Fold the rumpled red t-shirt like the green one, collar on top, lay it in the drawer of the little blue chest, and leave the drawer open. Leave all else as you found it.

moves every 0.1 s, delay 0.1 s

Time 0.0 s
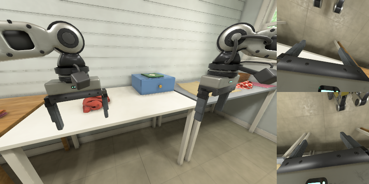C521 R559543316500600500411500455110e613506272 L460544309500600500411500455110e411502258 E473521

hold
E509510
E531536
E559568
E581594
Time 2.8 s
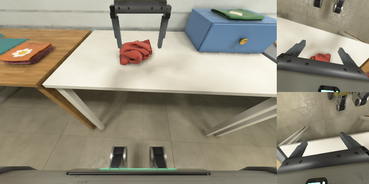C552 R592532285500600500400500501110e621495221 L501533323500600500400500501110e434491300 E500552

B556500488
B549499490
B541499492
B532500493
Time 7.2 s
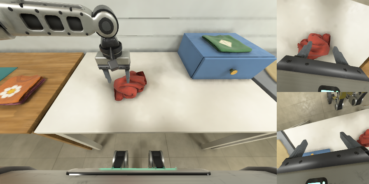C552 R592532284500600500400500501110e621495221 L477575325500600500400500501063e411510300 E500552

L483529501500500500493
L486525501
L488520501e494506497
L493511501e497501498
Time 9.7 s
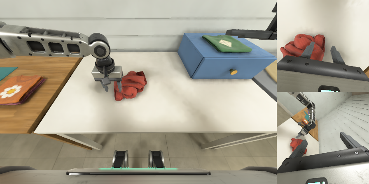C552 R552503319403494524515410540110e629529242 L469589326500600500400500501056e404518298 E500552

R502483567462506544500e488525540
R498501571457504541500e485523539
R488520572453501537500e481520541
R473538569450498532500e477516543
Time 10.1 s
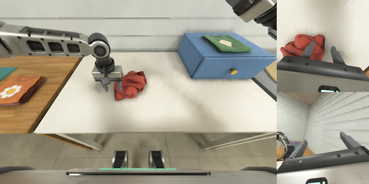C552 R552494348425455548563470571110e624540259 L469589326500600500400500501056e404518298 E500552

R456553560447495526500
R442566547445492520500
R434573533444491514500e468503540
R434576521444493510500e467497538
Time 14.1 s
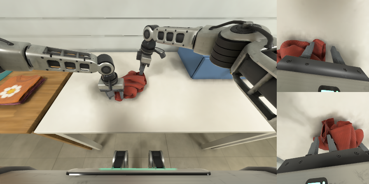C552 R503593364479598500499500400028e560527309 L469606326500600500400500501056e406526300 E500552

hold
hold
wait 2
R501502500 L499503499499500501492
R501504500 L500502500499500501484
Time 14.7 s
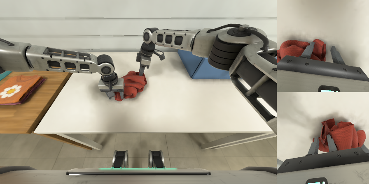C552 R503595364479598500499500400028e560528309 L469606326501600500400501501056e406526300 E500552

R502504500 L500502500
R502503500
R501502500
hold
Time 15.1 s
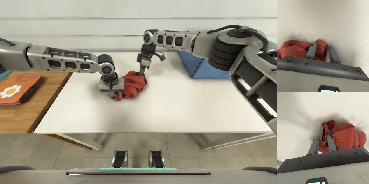C552 R504596364479598500499500400028e560529309 L469606326500600500400500501040e407526300 E500552

R500500501500500500493 L499502499500500500492
hold
hold
hold
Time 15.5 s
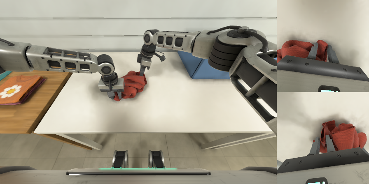C552 R504596364479598500499500400021e560529309 L469606326501600500400501501032e406526300 E500552

R499500500500500500495 L499502499500500501492
hold
R500500500 L500502499
hold
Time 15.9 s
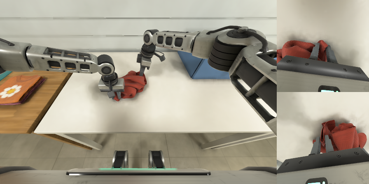C552 R504596364479598500499500400016e560529309 L469606326501600501400501501025e406526300 E500552

hold
hold
R500500500500500500495 L499502499499500500492
hold
L499502500
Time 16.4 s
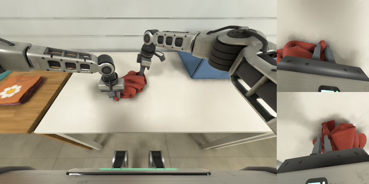C552 R504596364479598500499500400011e560529309 L469606326501600500400501501017e406526300 E500552

hold
hold
L499502499500500501500
hold
hold
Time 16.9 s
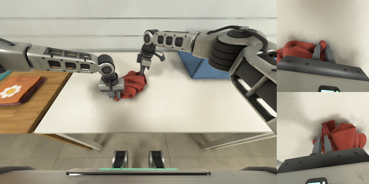C552 R504596364479598500499500400011e560529309 L469606326500600501400500501017e406527300 E500552

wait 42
R500500500500500500497 L499502500499500500493
hold
L500502499
hold
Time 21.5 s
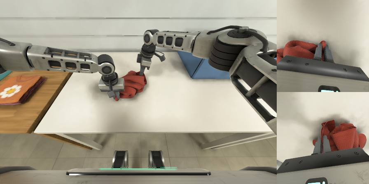C552 R504596364479598500499500400005e560529309 L470606326501600500400501501010e407527300 E500552

L499502499500500501500
hold
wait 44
R500500501500500500495 L500502500499500500495
L500502500499500500495
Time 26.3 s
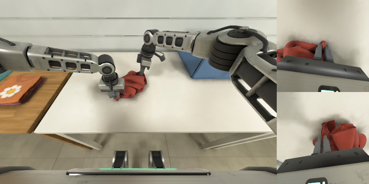C552 R504596364479598500499500400005e560529309 L470606326500600500400500501010e407526300 E500552

R500501500
L499502499
hold
hold
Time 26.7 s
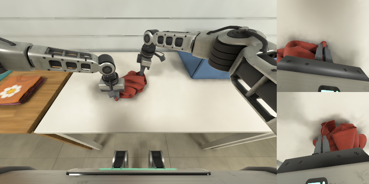C552 R504596364479598500499500400002e560529309 L470606326500600500400500501006e407527300 E500552

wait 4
R501493499 L499495499
R502485497 L498488499
R503478496 L498480500
R504475495 L498475500
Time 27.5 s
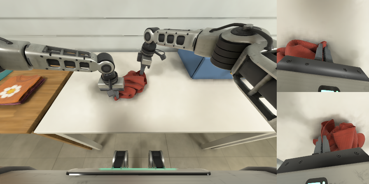C552 R504593364479598500499500400002e562527309 L469604326500600500400500501006e406525300 E500552

R504472494e510482498 L498472500
R505470494e510480497 L498471500
R505470494e509483497 L498471500
R505472493e510485496 L498471500500500500500
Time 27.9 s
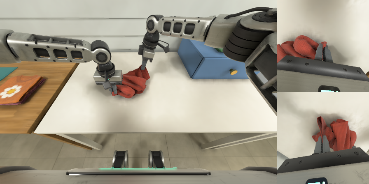C552 R506581361479598501499500400002e566520308 L468592326500600500400500501006e404520298 E500552

R507472491e512483495 L497470501501501499500
R509472490500502501500 L497470501502503499500
R511472489500503502500 L497468502502505498500e494484492
R513471488500503502500 L497467503502506498500
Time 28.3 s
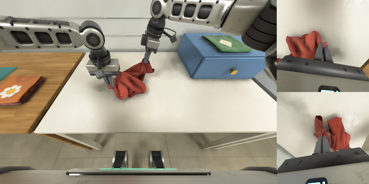C552 R509569358479598501498501400002e572513306 L467579326501600501400501503006e402514295 E500552

R514471486499503501500 L496465503502507497500
R514470485499503502500 L496464503502507497500
R515469485500504502500 L496463504503508497500
R516469485500504502500 L497464504504509496500
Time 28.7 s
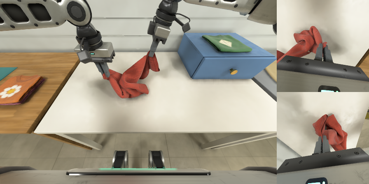C552 R515556352476597502493500400002e581507302 L466564327506600504401505513006e398509291 E500552

R516470484500504502500e520485485 L497464503504509496500
R516470484500504502500 L496464504503509496500
R516470484500504502500 L496464504503509496500
R516472485500505503500 L497465504504509496500e497491493
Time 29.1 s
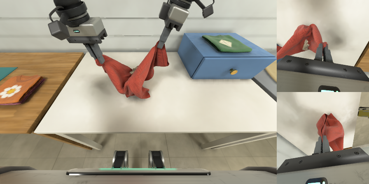C552 R522542345473596504487501401002e590501295 L464548329513599508404510527006e396505288 E500552

R516473486500505503500 L497466503504509496500e499488493
R515473486500504502500 L497467503503509497500
R514475486500504502500 L497470503503508497500
R513477488500504502500 L497472503503508496500
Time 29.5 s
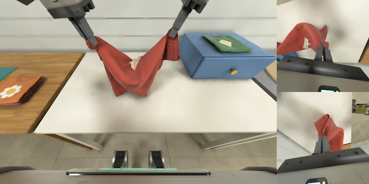C552 R529530338470595507480501402002e597498289 L463533330520597511409514540006e395501285 E500552

R512479489500503502500e509492488 L498474503503507497500
R511481490500503501500 L498477503502506497500
R509484491500503501500 L498481502502505498500
R507487493 L498484502502504498500
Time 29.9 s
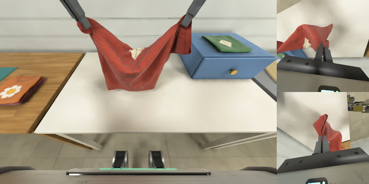C552 R534521333468594509475500403002e602495283 L462522332526596513415516550006e395499284 E500552

R504492496 L499490501501503499500
hold
hold
hold
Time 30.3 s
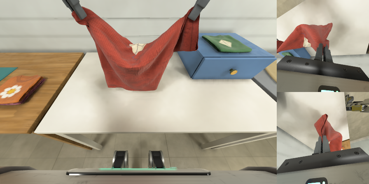C552 R536517331467594509474500403002e603495281 L461517332528595513417517554006e396498284 E500552

hold
hold
hold
hold
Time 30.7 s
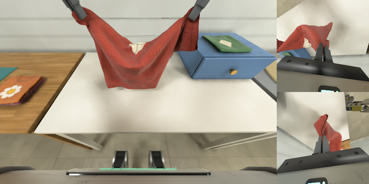C552 R536517331467594509474500403002e603495282 L461517332528595513417517554006e396498284 E500552

hold
hold
hold
hold
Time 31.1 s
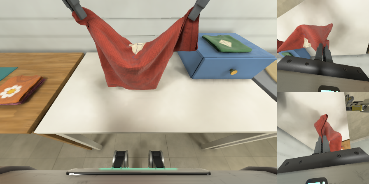C552 R536517331467594509474500403002e603495282 L461517332528595513417517554006e396498284 E500552

hold
hold
hold
hold
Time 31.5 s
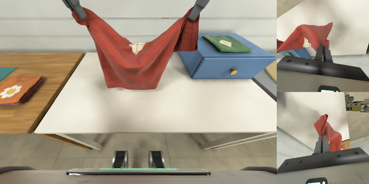C552 R536517331467594509474500403002e603495282 L461517332528595513417517554006e396498284 E500552

hold
hold
hold
hold
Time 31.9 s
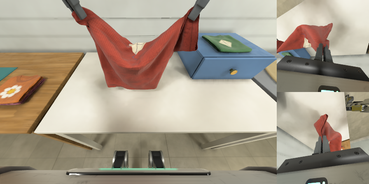C552 R536517331467594509474500403002e603495282 L461517332528595513417517554006e396498284 E500552

hold
hold
hold
hold
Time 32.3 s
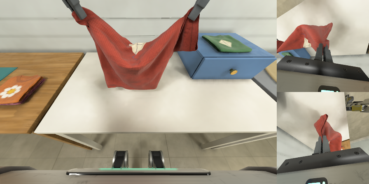C552 R536517331467594509474500403002e603495282 L461517332528595513417517554006e396498284 E500552

hold
R501501506500502502500 L500501506502500499500
R501502513501503503500 L500502513503500499500
R502503518501504503500 L499502518504500499500
R501502520502505504500 L499502521504500499500
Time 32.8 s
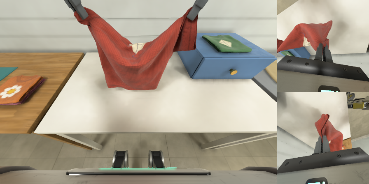C552 R537518335465593510471500404002e603495282 L461518336529594516417516554006e396498285 E500552

R501502523502505505500 L499503523505500498500
R502503526502506505500 L500503526506500498500
R503503529502506505500e495503505 L499503528506500498500e504501504
R503504530502507506500e495503506 L499504530507500498500
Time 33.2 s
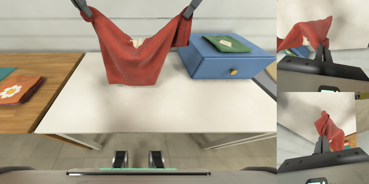C552 R537519345460590516464500407002e602498285 L461519346531592523418514555006e398500287 E500552

R503503532503507506500e494505508 L498503532508500498500
R503504533503507506500e493506509 L498504533507500498500
R503504534503508507500e493506509 L498504534507500498500
R503504534503508507500e491505511 L499504534508500498500
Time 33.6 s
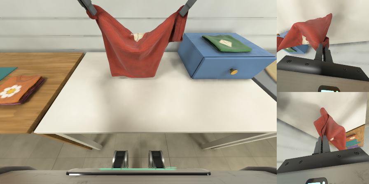C552 R539521360453585523454499411002e599499288 L460520360534589532418511556006e401501290 E500552

R503504535503507507500 L499503534508500498500
R502503535503507507500 L498504534508500498500
R503503534502508507500 L498504534508500498500
R503503533502508507500 L499503533508500498500
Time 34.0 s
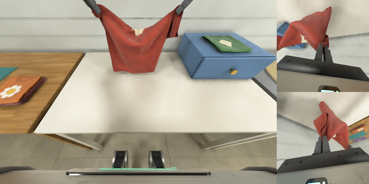C552 R540522375448579532445497416002e594502293 L459522375536583542418507558006e405504294 E500552

R503503532503507506500 L499502532507500498500
R503503531503507506500 L499503531507500498500
R503503529502507505500 L498503529507500498500
R503502527502506505500 L498503526506500498500
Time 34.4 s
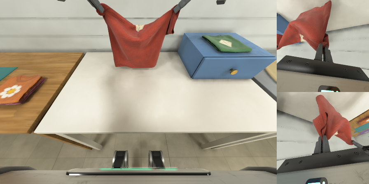C552 R542524389444573540437494423002e587506299 L459524389539577550419503558006e411507299 E500552

R502502525502505505500 L498502524506499499500
R502502522502505504500 L499502522505499499500
R502502517502504503500 L500501518504500499500
R502501512501503502500e463499506 L500501514504500499500
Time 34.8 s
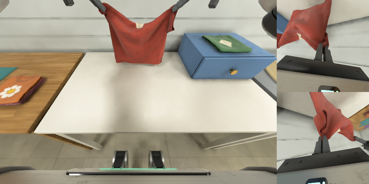C552 R542525399443568546432492427002e575508304 L458525399540573556418501558006e417509303 E500552

R501501505500502501500e470497505 L500500508
hold
hold
hold
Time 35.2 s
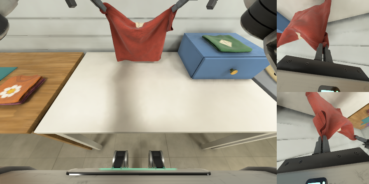C552 R543525401443567547431491428002e564507306 L458525402541571558418500558006e421509304 E500552

L499500500
hold
hold
hold
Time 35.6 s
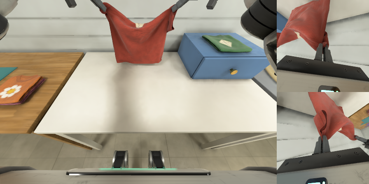C552 R543525401443567547431491428002e565507306 L458525402541571558418500558006e421509304 E500552

hold
hold
hold
hold
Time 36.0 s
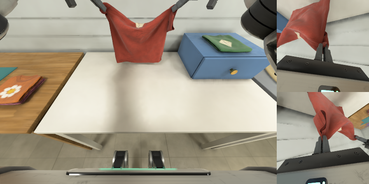C552 R543525401443567547431491428002e565507306 L458525402541571558418500558006e421509304 E500552

hold
hold
hold
hold
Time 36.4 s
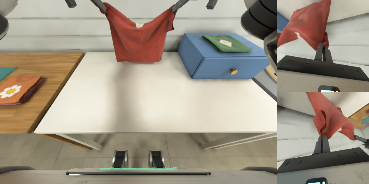C552 R543525401443567547431491428002e565507306 L458525402541571558418500558006e421509304 E500552

hold
hold
hold
hold
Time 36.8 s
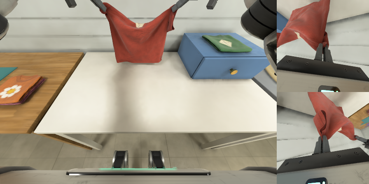C552 R543525401443567547431491428002e565507306 L458525402541571558418500558006e421509304 E500552

hold
hold
hold
hold
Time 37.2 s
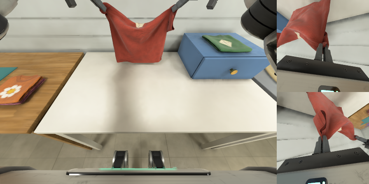C552 R543525401443567547431491428002e565507306 L458525402541571558418500558006e421509304 E500552

hold
hold
R502504500e519503498 L499505498
R503510498e537507496 L498510496e488502497
R504516496e538510495 L497514494499500500500
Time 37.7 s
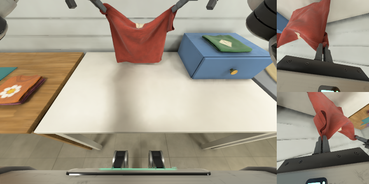C552 R543526401443567547431491429002e568508306 L458526402541571558418500558006e420510304 E500552

R503516494500500500500e531511494 L497516493
R504518493500500499500 L496519492499501501500
R504519493500499499500 L496520491
R503521489499498498500 L498521487499500501500
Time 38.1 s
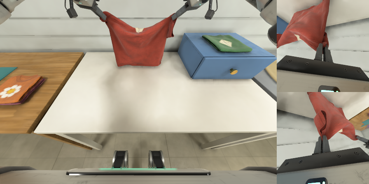C552 R545534398443568547431492428002e582512303 L457534399540572557419500558006e413512302 E500552

R501523483498498498500 L499523482498501501500
R500525478497498498500 L499525478497501502500
R501526475497497498500 L499526475497501502500
R501528473496496498500e523506486 L499528473497502502500
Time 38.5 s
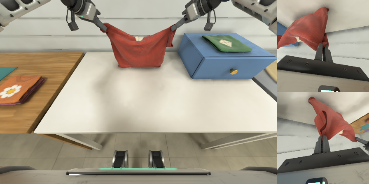C552 R545544390444571543433492426002e592517298 L456544391539574554419500559006e404517298 E500552

R501529471496496497500 L499528471496502502500
R500528470496496497500 L500528470496501503500e483504487
R500529469496496497500 L500529470497501503500e484504487
R501529469496495497500 L500528470497502502500e484506486
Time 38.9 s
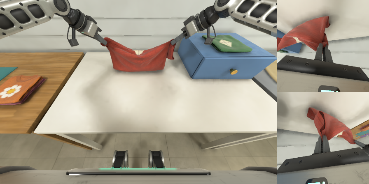C552 R545557378445575536437490423002e602520292 L456556378537578550420500560006e396520292 E500552

R501528469496495497500 L499529470496502502500
R501527471496496497500 L499527471496502503500
R501526472497496497500 L499526471496502503500
R500524473498496496500 L500525473497501503500
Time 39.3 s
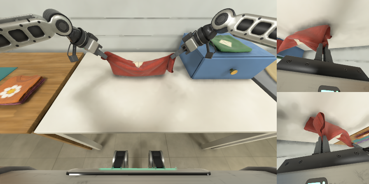C552 R546569365446579528441489420002e609523286 L455569365535582545422500562006e389523286 E500552

R500523474498496496500 L500524474497501503500
R500524475498496496500 L500523475497502502500
R500523475498496496500 L500523475496502502500
R500523475499496496500e506501491 L499523475496502503500e493503493
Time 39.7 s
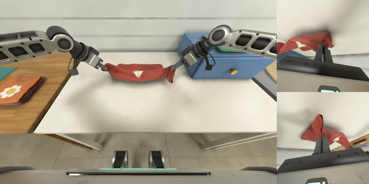C552 R545579353450583523446490417002e613526281 L455579354533585541423500563006e386526282 E500552

R500523475499496496500 L500522475497502503500e494501493
R500521475499496496500 L500522475497502503500
R500521476498496496500 L500522476497502503500
R500521477498496496500 L500520477497502502500
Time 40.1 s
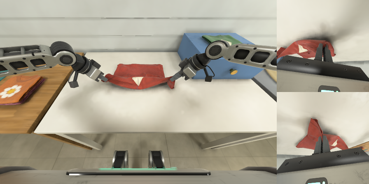C552 R545589342454586519450492414002e616527278 L455589343530589535425500566006e383528279 E500552

R500520477499496496500 L500519477497501502500
R500517478499496497500 L500518478497501502500
R500516479499496497500 L500516480497502503500
R500513482500497496500 L500513482497501503500
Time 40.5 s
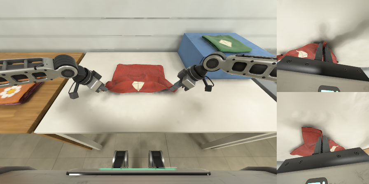C552 R545597333457589515455493411002e618529275 L455597333528591531426500567006e382530276 E500552

R500510485501498495500 L500511484497500502500
R500508486501499495500 L500509486497500502500
R500508486501499496500 L500507487498501502500
R500507488501499496500 L500506489498501502500
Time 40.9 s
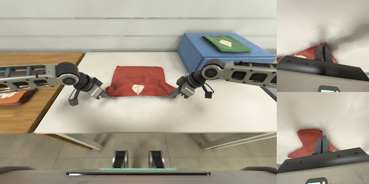C552 R545602326463592515457498410002e619530274 L455602326525593527426500567006e381532276 E500552

R500505491501499497500 L500505491498500502500
L500503495
R500501499
R500500500 L500500500
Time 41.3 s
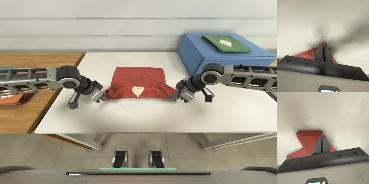C552 R545604323466593516458500409002e619530273 L455603323523594525426500567006e381533276 E500552

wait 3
R500500500500500500510 L500500500500500500510
L500500500500500500507
hold
hold
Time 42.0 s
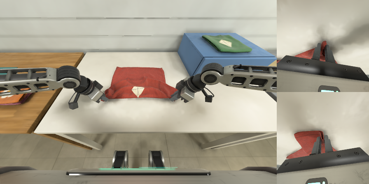C552 R545604323466593516457500409012e619530273 L455603323523594525426500567016e381533276 E500552

hold
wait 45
R500500500500500500512 L500500500500500500512
hold
hold
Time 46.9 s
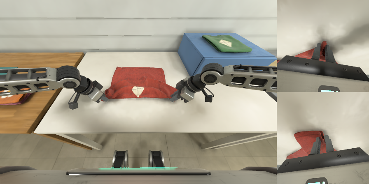C552 R545604323466593516458500409025e619530273 L455603323523594525426500567025e381533276 E500552

hold
R500500500500500500512 L500500500500500500512
hold
hold
